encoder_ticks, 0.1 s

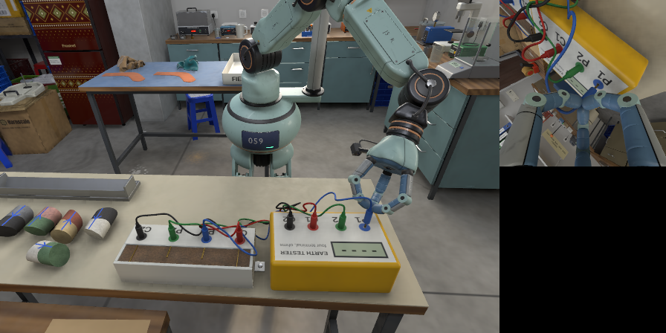R joints -33 44 77 -61 54 -19, 628 226 130, 55 -42 -72, 14 90 -41, 3, tips 0 -10 132, 6 4 130, -10 6 132. Torso joints 281. Base. Camera 1052 30 516, -83 -6 -56, -6 100 -3
1670,2544,2925,1359,2657,1834,3,0,-10,132,6,4,130,-10,6,132,281,0,0,2048

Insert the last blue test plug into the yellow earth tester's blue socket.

1671,2547,2925,1356,2654,1838,0,0,-8,130,7,4,131,-8,4,130,281,0,0,2048
